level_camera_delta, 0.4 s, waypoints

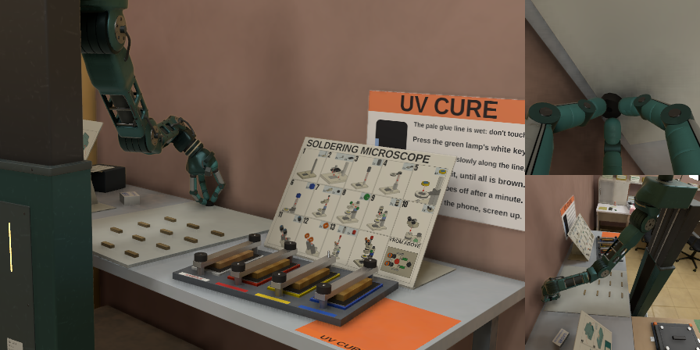R -158 437 1973, 16 97 19, -97 12 23, 15, tips 0 -17 150, 14 8 151, -13 8 150. Base. Camera 467, 0 18 98, 100 -2 0

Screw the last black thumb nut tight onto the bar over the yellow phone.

R485502482499500500485t500503499i495497498m504497498 B500500500
